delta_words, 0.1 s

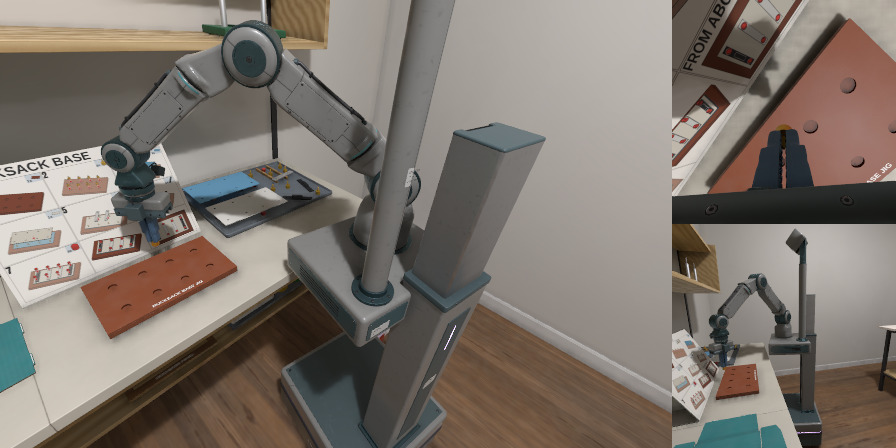R -425 504 627, 0 100 0, 100 0 2, 3. Base. Camera 593, 5 56 83, 100 -8 0

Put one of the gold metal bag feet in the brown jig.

R left 28 up 1 near 62 tipaway 0 close 3 B500500500
